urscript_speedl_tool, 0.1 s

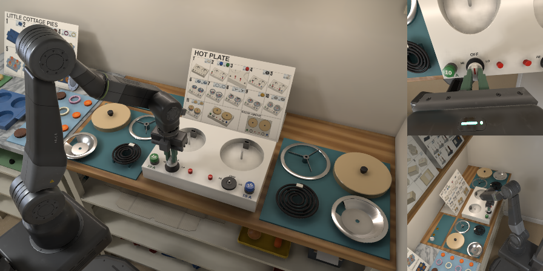R -118 900 793, 0 100 0, 93 0 -36, 12. Base. Camera 1019, -1 71 71, 100 1 0

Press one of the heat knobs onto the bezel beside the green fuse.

speedl(in_tool([-0.008, 0.002, 0.042, 0.00, 0.00, 0.00]), a=5)
rq_move(255)
set_base([0.000, 0.000, 0.00])
